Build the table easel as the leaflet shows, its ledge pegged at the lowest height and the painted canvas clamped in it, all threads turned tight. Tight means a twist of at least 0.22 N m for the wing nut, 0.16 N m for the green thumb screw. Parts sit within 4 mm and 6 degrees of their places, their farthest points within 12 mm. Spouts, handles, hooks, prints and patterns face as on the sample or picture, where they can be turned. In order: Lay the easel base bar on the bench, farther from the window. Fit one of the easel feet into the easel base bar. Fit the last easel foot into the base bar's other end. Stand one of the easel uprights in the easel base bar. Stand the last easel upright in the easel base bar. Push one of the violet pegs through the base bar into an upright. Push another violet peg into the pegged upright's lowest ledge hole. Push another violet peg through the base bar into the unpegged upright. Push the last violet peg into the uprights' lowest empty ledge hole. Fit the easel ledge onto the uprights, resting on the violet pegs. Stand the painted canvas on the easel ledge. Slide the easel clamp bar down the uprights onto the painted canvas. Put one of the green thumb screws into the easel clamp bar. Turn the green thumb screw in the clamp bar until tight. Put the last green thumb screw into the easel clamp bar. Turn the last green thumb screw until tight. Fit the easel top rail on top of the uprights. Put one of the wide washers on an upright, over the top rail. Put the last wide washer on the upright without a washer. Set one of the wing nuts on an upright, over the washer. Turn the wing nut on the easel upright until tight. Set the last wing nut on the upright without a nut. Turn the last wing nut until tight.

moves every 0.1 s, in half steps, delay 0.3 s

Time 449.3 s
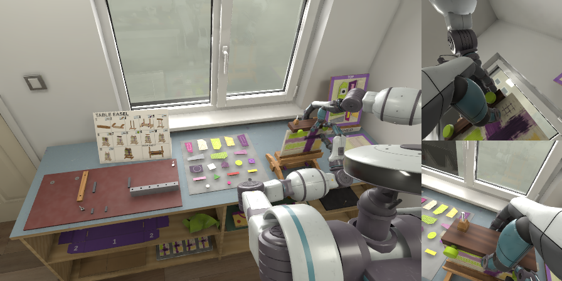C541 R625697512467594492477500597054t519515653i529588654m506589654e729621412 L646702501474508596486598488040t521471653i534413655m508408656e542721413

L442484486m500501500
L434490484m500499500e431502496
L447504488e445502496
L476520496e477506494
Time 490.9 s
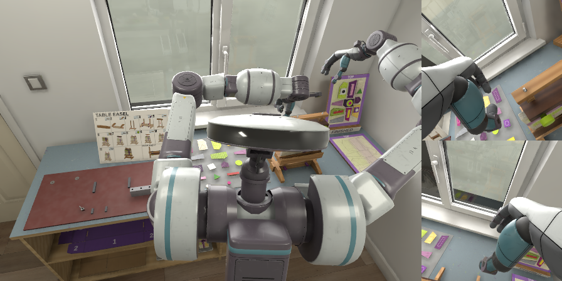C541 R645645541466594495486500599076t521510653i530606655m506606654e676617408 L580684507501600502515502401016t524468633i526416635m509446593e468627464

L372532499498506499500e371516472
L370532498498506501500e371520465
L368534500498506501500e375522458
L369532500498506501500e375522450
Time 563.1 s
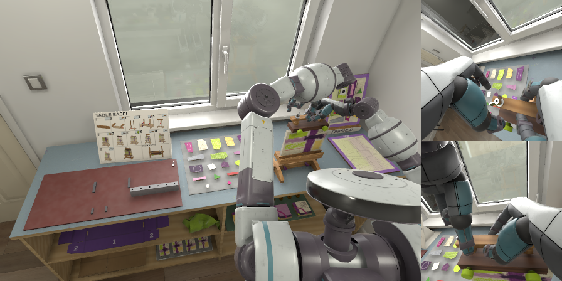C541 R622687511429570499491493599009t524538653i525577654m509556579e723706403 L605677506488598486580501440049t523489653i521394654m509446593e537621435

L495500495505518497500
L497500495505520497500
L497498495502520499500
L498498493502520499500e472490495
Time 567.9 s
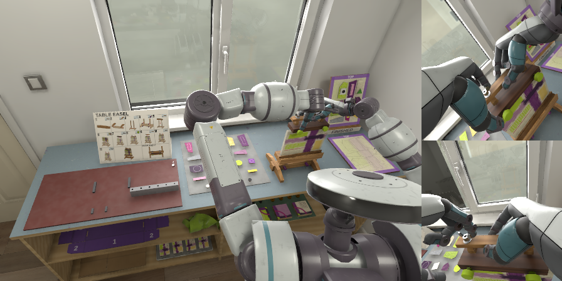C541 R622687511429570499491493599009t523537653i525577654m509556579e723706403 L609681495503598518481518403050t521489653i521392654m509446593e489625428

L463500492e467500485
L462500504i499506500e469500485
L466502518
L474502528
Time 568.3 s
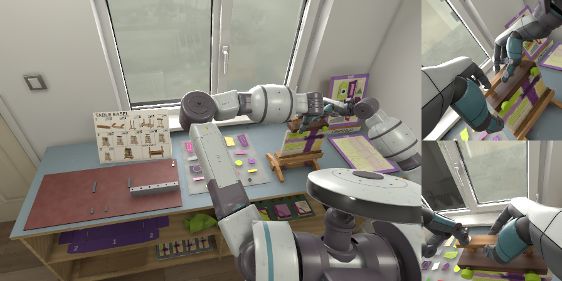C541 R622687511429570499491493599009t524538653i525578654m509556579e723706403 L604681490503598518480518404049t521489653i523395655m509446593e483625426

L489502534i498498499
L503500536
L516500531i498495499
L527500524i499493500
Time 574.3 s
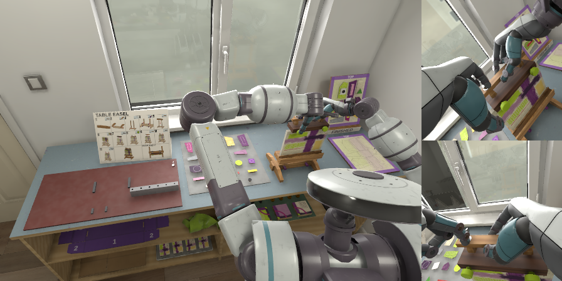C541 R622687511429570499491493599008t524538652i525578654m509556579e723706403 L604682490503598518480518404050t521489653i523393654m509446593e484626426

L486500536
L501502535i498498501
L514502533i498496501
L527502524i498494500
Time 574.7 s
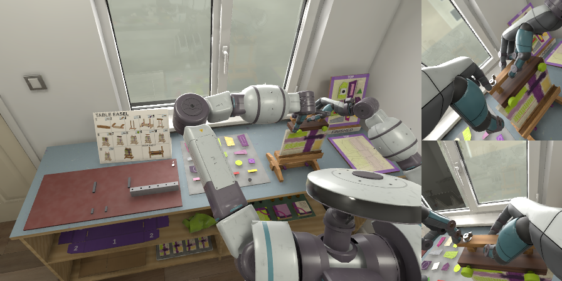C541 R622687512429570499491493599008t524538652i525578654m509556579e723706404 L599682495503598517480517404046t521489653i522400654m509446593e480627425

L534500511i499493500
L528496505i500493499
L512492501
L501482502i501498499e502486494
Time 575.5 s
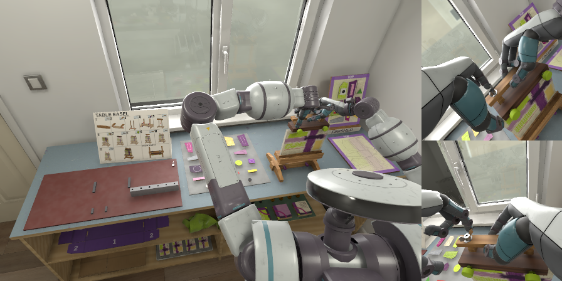C541 R622687512429570499491493599008t523538652i525578654m509556579e723706403 L604680500503598517481517403050t521489653i520392654m509446593e486627428

hold
hold
Li500501500
Rt502530489i504469487 Lt500499499i500505496
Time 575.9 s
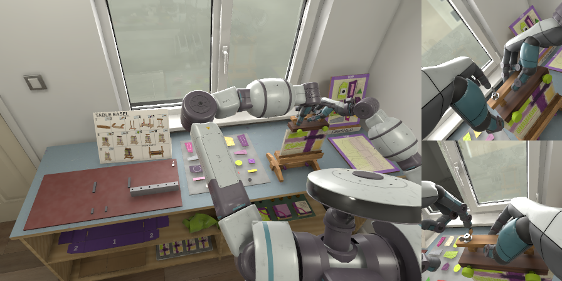C541 R622687511429570499491493599008t524538652i525578654m509556579e723706403 L604677500503598517481517403049t521489653i522393654m509446593e486625427

L499500502498496499500t501496495i501508490
Rt502531489 L501502504496490499500t502492488i502509486
Rt502531488 L502502507496484499500t503489482i503509485
L504502509494480500500t502492485i502509491
L503502511494476500500t501492491i502509495
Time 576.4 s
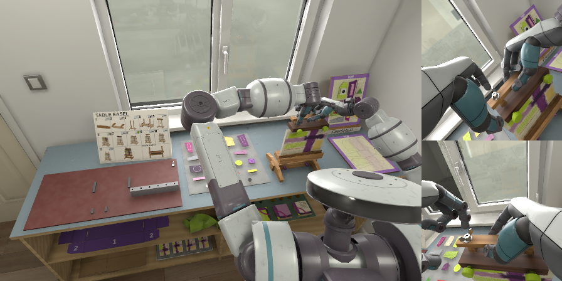C541 R622687511429570499491493599008t523538652i525578654m509556579e723706403 L604677500503599516482517403042t522486651i522402648m509446593e487625427

L503502511492474500500t500492497i501509499e541486509
L503504511492472500500t499490499i501510500e540484506
L503502513494472500500i501505500
L503504513494474500500t500495500i501505500
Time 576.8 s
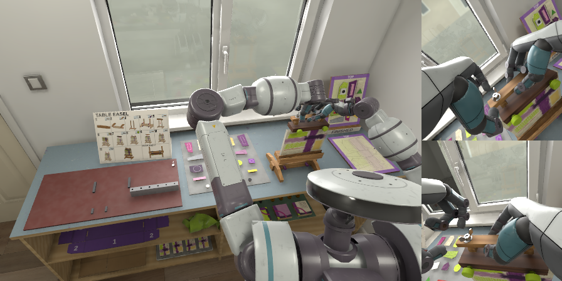C541 R622687511429570499491493599008t523538652i525578654m509556579e723706403 L604678502501599512497512401025t525474634i525413635m509446593e492624429

L503502513492474500500t500494500
L503502511492472500500t500502499i500504499
L503502511494474500500t500503500i500501500
L503502511494476500500t500501500
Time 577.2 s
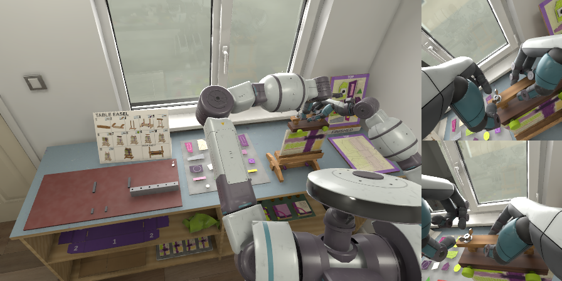C541 R622687511429570499491493599008t523538652i525578654m509556579e723706403 L605678504500600507517507402012t524465634i526421635m509446593e500622430

L501502511494480500500t500497500e532494504
L502502507496486501500t501495500
L501500504498482499500t501497499i501503499
L500502500500464500500t500501500i499500500
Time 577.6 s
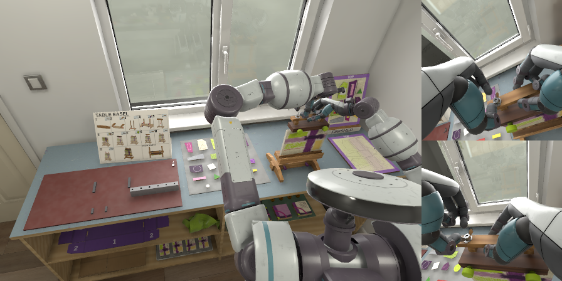C541 R622687511429570499491493599008t523538652i525578654m509556579e723705403 L605679506500600501536501407010t524465633i527423635m509446593e509622433

L500504500499452502500t500499500i500499500
L502514501499466502500e540498505
L502524501i500499500
L498528499
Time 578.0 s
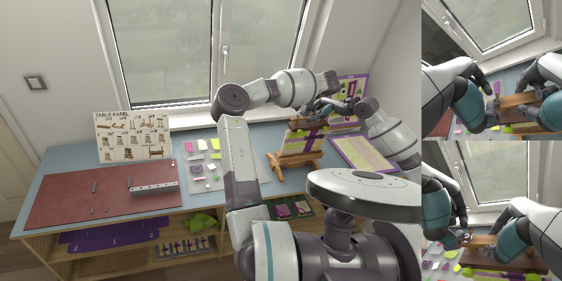C541 R622687511429570499491493599008t523538652i525578654m509556579e723705403 L605679507500600500552500415008t524463633i526424635m509446593e513621433

L498524499t500498500i500502500
R499500502 L500514500t500498499i500502499
R501500504 Lt499500500i500501500
R499500504 L503500495t500501500
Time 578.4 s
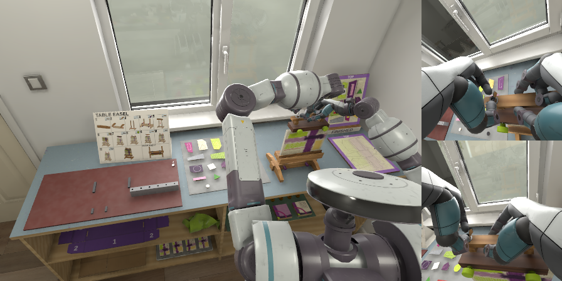C541 R622687511429570499491493599008t523538652i525578654m509556579e723705403 L605684507500600500561500421007t525461633i526423635m509446593e518623435

L503500490t500496499i501504499m500500498
R499498502 Lt501491496i502509496m500501496
Lt501489496i502511495
Lt501494497i501509496m500500496
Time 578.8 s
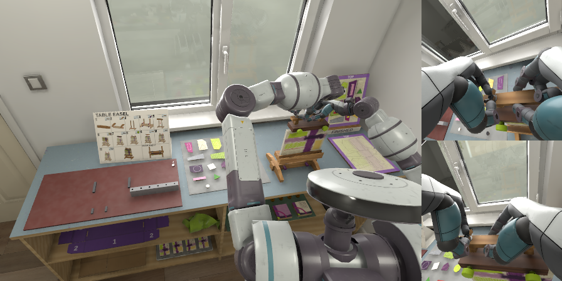C541 R622687512429570499491493599008t523538652i525578654m509556579e723705404 L606684506500600500561500421006t524460633i526423635m509446592e518623435

L503502497t499504503i499499501m500499504
R499500502 Lt499505503
L501502496500504500500t499506503m500500503
L500502500500518500500t500502501m500500501
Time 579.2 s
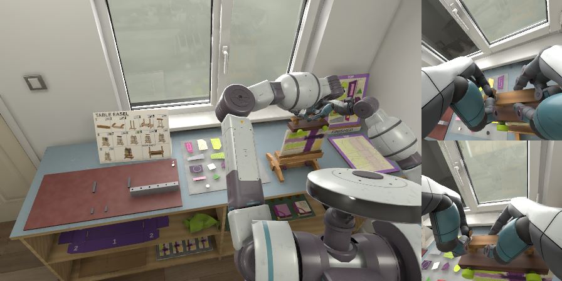C541 R622686512429570498491493599008t522538652i525577654m509556579e723705404 L605684506500600500561500421000t525455631i527426635m509446588e517623435

L499502504500536500500e464500495
L499502504500550500500i500502500
L499502502500560500500
L499502502501564498500e431520494
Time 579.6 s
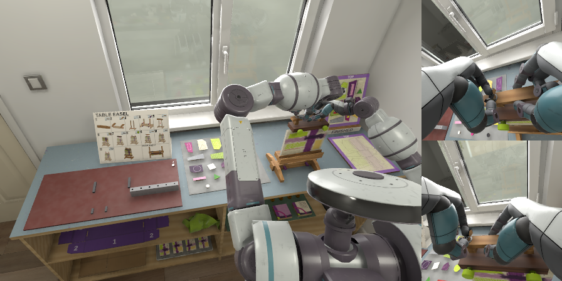C541 R622687512429570498491493599008t522538652i525578654m509556579e722705404 L606684506499600500554500416005t524460634i526423636m509446592e516623435

R498500501 L499502502501564498500
L501502502499562498500t499499499i500503499
L501502502499562498500i500504498e443534497
L501502502499564498500t499498499i501504498
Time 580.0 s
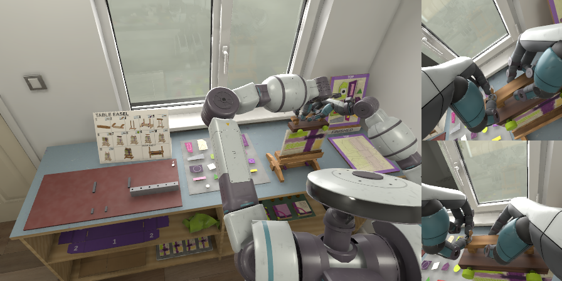C541 R622686512429570498491493599008t522538652i525578654m509556579e722706404 L605684506499600500509500400005t525460634i526423636m509446593e501626433

L502500501501564498500i501505498
L502500501501564498500t500499499i501504498e462542502
L504500501499564498500t500497499m500500498
L504500499499564498500t501496498i501506497m500501496
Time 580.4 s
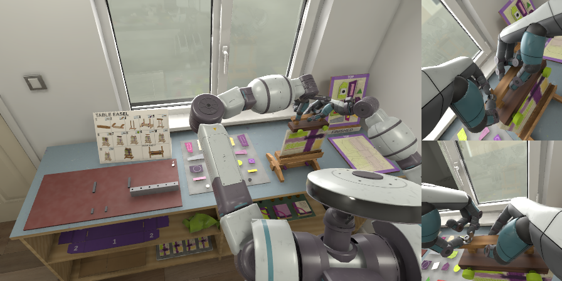C541 R622686512429570498491493599008t522538652i525577654m509556579e722705404 L605684507499600500470500405004t524459633i526423636m509446593e493631433

L504502499499564498500e489546510
Rt505531488 L504500499500564500500t500497499i501505498m500500496
L504498499500564500500m500500496
L505500497498564499500m500500496
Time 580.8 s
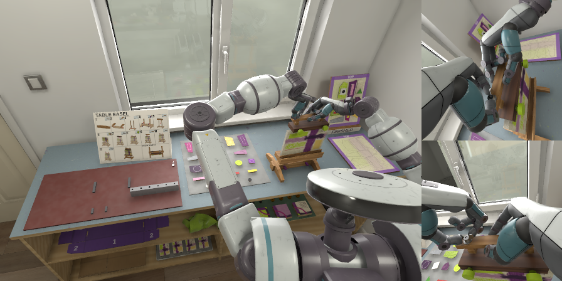C541 R622686512429570498491493599009t522537652i525577654m509556579e723705404 L606684507500600501432500427003t525458633i526424636m509446590e487641434

L505500497498564499500t499498499i501504498m500500496
L507500498498564499500t499499499m500500496e542538522
L507500498498566499500t498499499i501503498m500499497
L505500495498566501500m500499499
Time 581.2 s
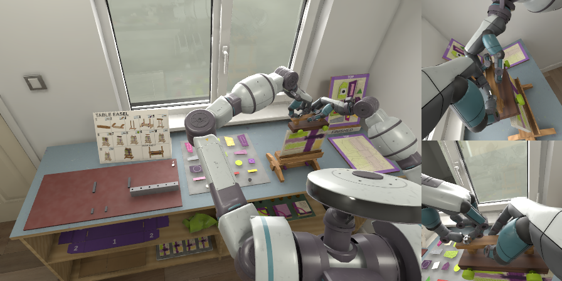C541 R622686512429571498490493599009t522537653i525577654m509556579e722705404 L606684508500600501405501469003t526458633i526424636m509446585e490653438

L505500495499566502500m500499501
L505500495499566502500t498497499i501504498e577506521
L506500493498560501500t498496499i501505498m500499499
L504500493498546501500t497495498i501506497m500499498
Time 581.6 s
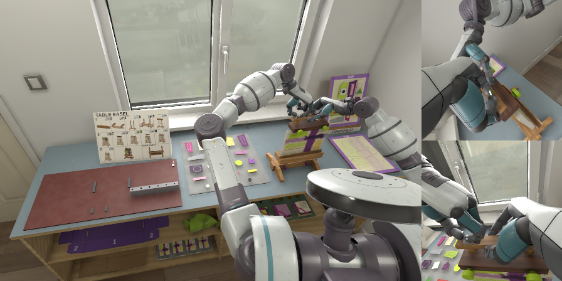C541 R622686512429570498490493599009t522537653i525576654m509556579e722705404 L606684508501600501401501514005t527459633i526423636m509445582e501659442

R500498500500500500500 L500498500500496500500m500499497
L498498499
R496498499 Lm500500498
hold
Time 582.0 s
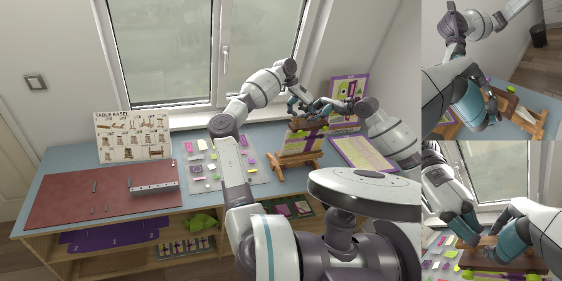C541 R622687512429570498490493599009t523536653i525576654m509556579e722705404 L607684508502600501409501541005t529460633i526424636m509444581e510660444

hold
hold
Rt505533488 Lt498496499
Li501504498
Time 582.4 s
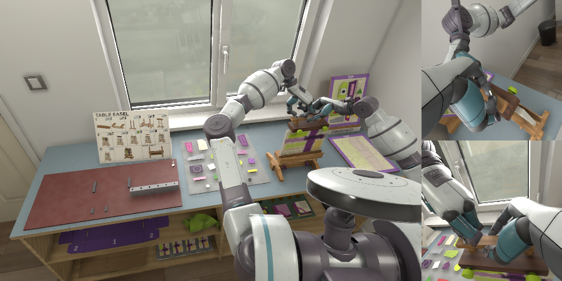C541 R622686512429571498490494599009t523537653i525576654m509556579e723705404 L607684508502600501405501532004t527459633i526425636m509444579e507660444

L501498498500498500500t499499499i500502499
L501498498499492502500t500500499i500499500
L501498498499484502500t500501500e485490496
L499498498498478501500t500501500i500499500
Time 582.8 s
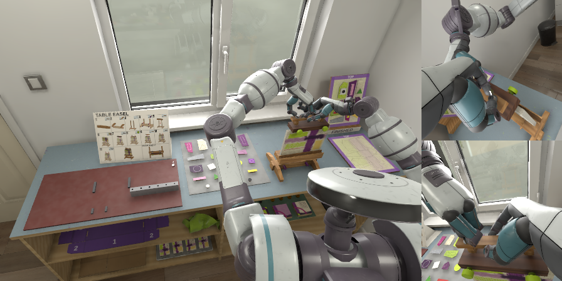C541 R622686512429571498490493599009t523537653i525576654m509556579e723705404 L607684508502600501405501532004t527459633i526425636m509444579e507660444

L498498499498474501500t500501500i500499500
L498502501499474502500t500503500i500497500
L500500500500478500500t500504500i500495500m500500501
L498500499500484500500t498503500m500501507
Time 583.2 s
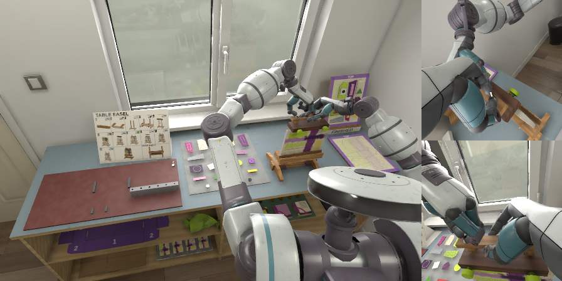C541 R622686512429571498490493599009t523537653i525576654m509556579e723704403 L607684508500600500402500517006t527460633i526423636m509444579e503659443

Re502500501 L498490499t498502500m500500507e491488495
L500476500m500500507e497480495
L500466500m500500507
R500498500 L500468500500500500500i499501499m500501506
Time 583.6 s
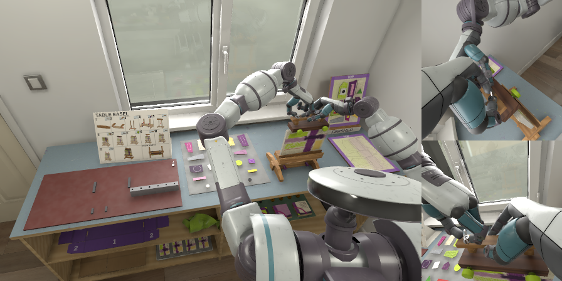C541 R622686512429571498490493599009t523537653i525576654m509556579e723704403 L606683508500600500400500505012t526464633i526418636m509445584e500657442

L500478500m500501505
Lt499500501
hold
hold
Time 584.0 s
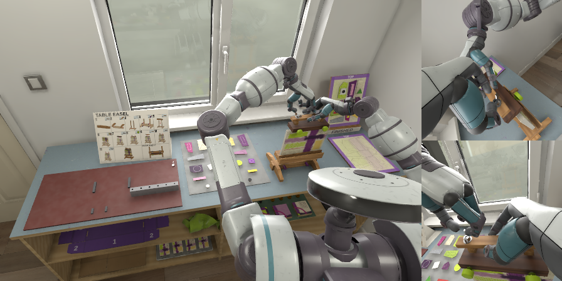C541 R622686512429571498490493599009t523537653i525576654m509556579e723704404 L606677508500600500400500505012t525464633i526419635m509446592e501654441

L498504499500462500500t500498500i500502500
L497508497500426500500t500499499i500501500e431472473
L495506495502412499500t501493497i501506498m500500497e428450466
L497500495502414499500t500498500i500502500m499500500
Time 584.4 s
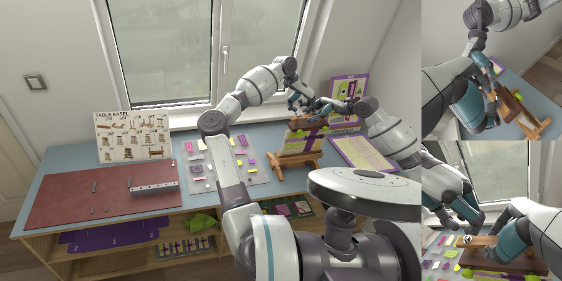C541 R622687512429570498490493599009t523537653i525576654m509556579e723704404 L607678508499600500400499496011t524464634i526419635m509446593e498653441

L499498496502416499500t500498499i500503499m499500500
L501500498501416498500t500504501i500499501m500500502e490432477
L501500498502418499500t500502501
L499498498502416501500t500497499i501504499m500500499
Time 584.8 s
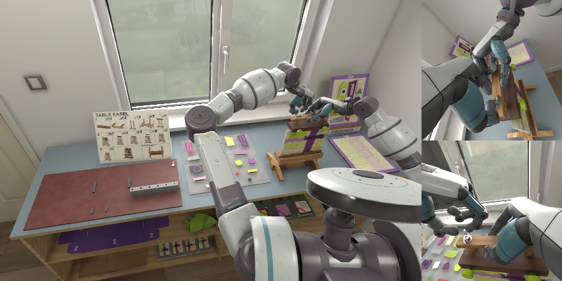C541 R622686512429571498490493599009t523537653i525576654m509556579e723704404 L605678508499600500416499445005t525460632i526423634m508446592e489645436

L499500496502414501500t500499501i500500501m500499500e542436490
L501500496501410502500
L501500496501408502500i499498501m500500501e577440498
L501500496501406502500
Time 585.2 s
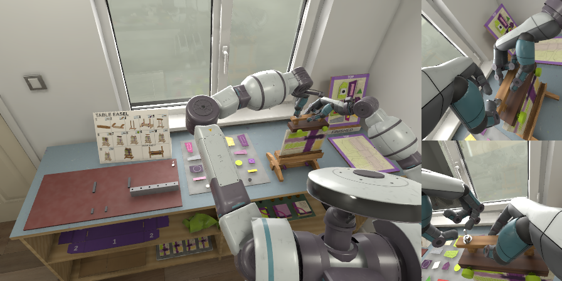C541 R622686512429571498490493599009t523537653i525576654m509556579e723704404 L605679507500600499461500408005t525461632i527424634m508446592e489633432

L501498498501406502500e598458504
L503500497499406502500
L503500497499406504500e608482506
L503502497499406504500
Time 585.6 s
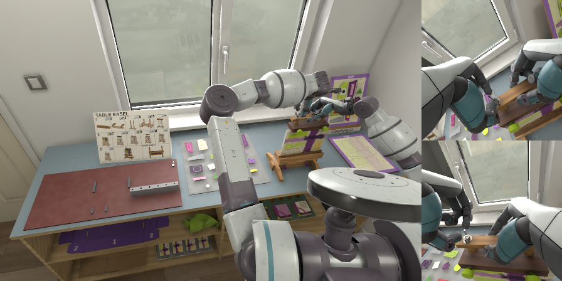C541 R622686512429571498490493599009t523537653i525576654m509556579e723704404 L605679507501600500525500403007t524461634i526423635m508446593e503621432

L502500499499406504500
L505500497499406504500e605518509
L505500497499406504500e608510500
L505502497499408504500e616492485
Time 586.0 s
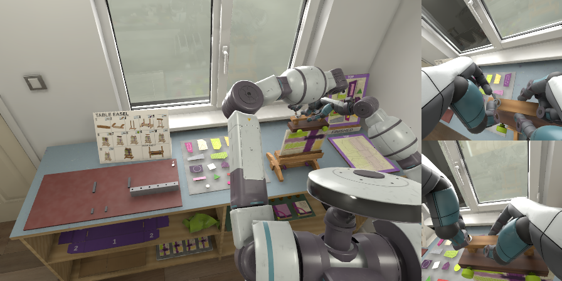C541 R622686512429571498490493599009t523537653i525576654m509556579e723704404 L605679506501600500585499447007t524461634i526423635m508446593e528619434

L505504497499420504500e606486476
L502510499499454502500
L500520500
L496528501
